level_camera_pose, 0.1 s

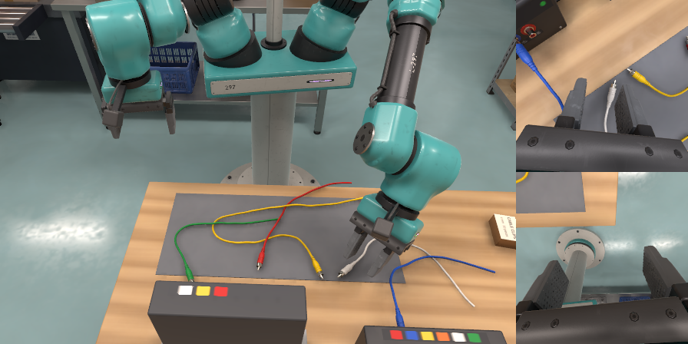R -220 447 559, 0 100 0, -99 0 -12, 94. L 180 555 332, -39 83 -39, -70 1 71, 38. Camera 1425, 0 72 70, 100 0 0
R445612390500600500401500488094 L545639333461583461430501571038

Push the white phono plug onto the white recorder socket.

L543643337457583465436500577038
